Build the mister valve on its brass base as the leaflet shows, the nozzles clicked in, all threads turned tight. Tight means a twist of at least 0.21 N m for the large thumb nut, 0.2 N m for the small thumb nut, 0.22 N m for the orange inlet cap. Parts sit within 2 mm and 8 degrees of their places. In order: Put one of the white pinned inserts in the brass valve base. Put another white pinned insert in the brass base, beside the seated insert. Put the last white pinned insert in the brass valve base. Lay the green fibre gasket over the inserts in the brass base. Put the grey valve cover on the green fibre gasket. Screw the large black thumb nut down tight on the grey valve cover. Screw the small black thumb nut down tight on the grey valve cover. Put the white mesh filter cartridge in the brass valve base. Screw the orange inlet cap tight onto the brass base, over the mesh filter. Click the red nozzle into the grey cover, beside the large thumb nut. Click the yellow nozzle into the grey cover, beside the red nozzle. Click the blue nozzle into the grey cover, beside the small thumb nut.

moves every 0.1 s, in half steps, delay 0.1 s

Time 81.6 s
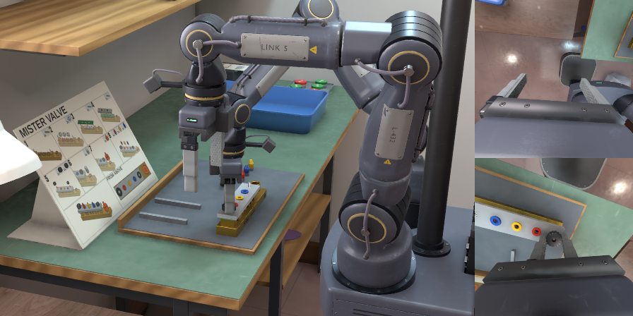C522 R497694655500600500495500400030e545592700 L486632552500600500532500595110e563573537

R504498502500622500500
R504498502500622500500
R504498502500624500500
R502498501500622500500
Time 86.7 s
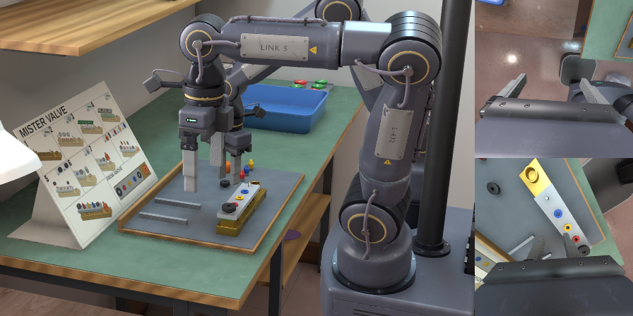C522 R496686681500600500570500428038e553578655 L486632552500600500532500595110e563573537

R502512626502418501500
R501518622500424500500
R500524615500430500500
R501528596500444500500
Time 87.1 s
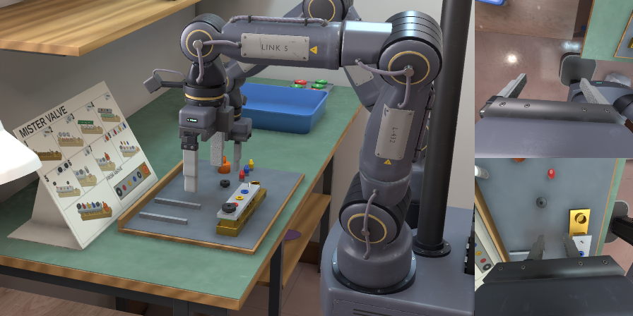C522 R496690707500600500597500476038e549581675 L487632552500600500532500595110e563573537

R502528574500460500500
R502526546500478500500
R501520529502488501500
R502510512
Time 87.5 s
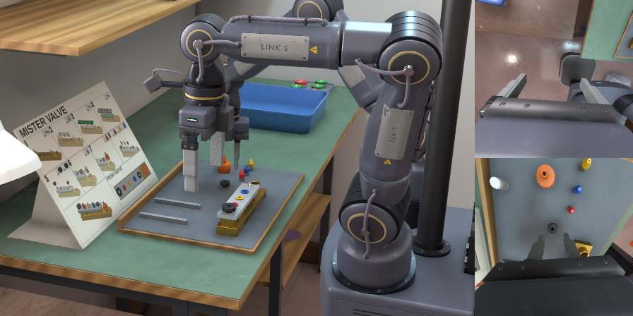C522 R495695721500600500600500501038e546586687 L487632552500600500532500595110e564573537

hold
hold
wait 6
R500508500
R499518497497500501500
